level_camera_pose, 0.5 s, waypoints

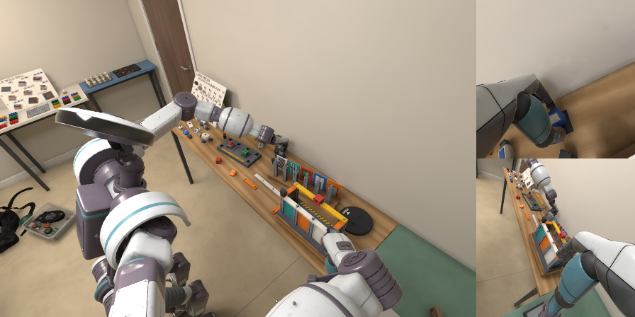R 183 722 296, 0 100 0, 13 0 99, 119, tips 21 -14 152, 30 130 154, 6 130 154. L 154 1040 1120, 1 100 4, -69 4 -72, 20, tips 21 -29 153, 23 -85 155, 8 -55 92. Camera 1065, -7 68 73, 99 11 0
R546681324500600500513500599119t500500500i500500500m500500500 L538760530501600504431504428020t500500500i500500500m500500500

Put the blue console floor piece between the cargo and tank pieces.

R546680324 L538760530501600504431504428012t500494500i501506500
